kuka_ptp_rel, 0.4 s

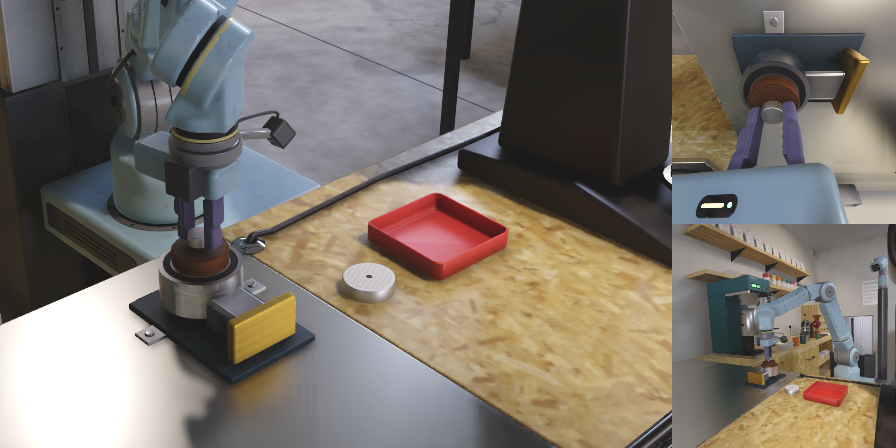R joints 18 23 -18 93 -14 77 20, 489 -257 1019, 0 0 -100, 98 19 0, 23. Torso joints 440. Camera 1244 -851 1597, -60 62 -51, 70 71 3

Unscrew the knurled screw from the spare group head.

PTP_REL {A1 6.47, A2 -1.74, A3 9.78, A4 1.85, A5 -3.98, A6 -1.32, A7 -42.11}
GRIP(13.5)
